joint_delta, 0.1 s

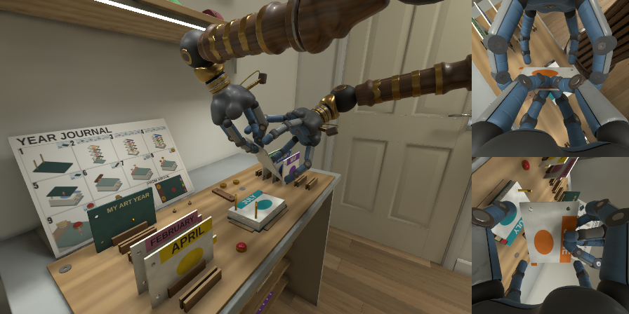R joints 6 -14 -6 90 59 -53 -39, 549 -35 990, 49 69 -53, 79 -10 61, 169, tips 0 -94 179, 95 0 179, 0 94 179, -95 0 179. L joints -25 18 18 71 23 -103 21, 572 0 1017, -31 -43 -85, -92 -9 38, 4, tips 0 11 179, 12 1 178, -1 -12 178, -13 -1 178. Torso joints 743. Base. Camera 249 504 1168, 59 -75 -30, -79 -61 -1

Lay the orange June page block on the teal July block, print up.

R496509490481503520492494t500501500i495500500m500495500r505500500 L500499500501500500500496t500486491i481499488m504519489r520506487 B500500500
